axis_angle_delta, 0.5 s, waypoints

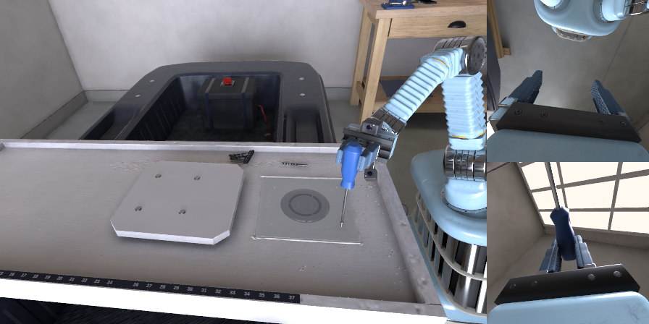R 448 -643 960, 86 -47 20, 48 88 0, 28. L 311 -31 962, 0 0 -100, 0 100 0, 94. Camera 925 -758 1298, -80 -14 -59, -13 99 -7

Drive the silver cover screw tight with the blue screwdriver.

right position: 0.1 0.0 -0.8; rotation: 0.02 0.05 -1.00 23.9; gripper: 0.0
left position: 0.0 0.0 0.0
